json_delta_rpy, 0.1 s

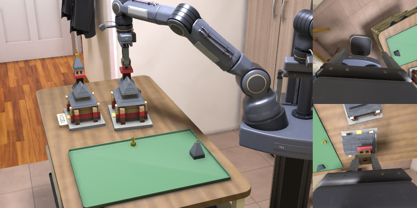R -41 -727 253, 0 0 -100, -90 -44 0, 35. L 373 -58 319, 0 0 -100, 0 -100 0, 110. Base. Camera 1584 -170 838, -88 -23 -42, -25 97 -1

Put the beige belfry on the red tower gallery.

{"right": {"position": {"x": 0.5, "y": 0.4, "z": -3.7}, "grip": 0.21}}
